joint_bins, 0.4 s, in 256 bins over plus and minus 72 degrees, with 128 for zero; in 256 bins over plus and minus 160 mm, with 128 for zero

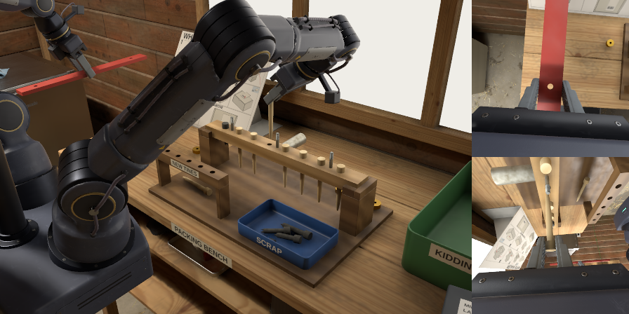R joints 32 34 32 73 8 79 85, 526 -210 1099, 0 71 -71, -100 0 0, 16. L joints 7 -14 -7 121 -19 45 -9, 364 336 1093, 42 0 -91, -1 -100 0, 36. Torso joints 541. Base. Camera -239 -841 1492, 62 62 -48, 69 -72 -4

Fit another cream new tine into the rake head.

132 130 131 133 126 122 125 18 128 128 128 128 128 128 128 55 128 128 128 128
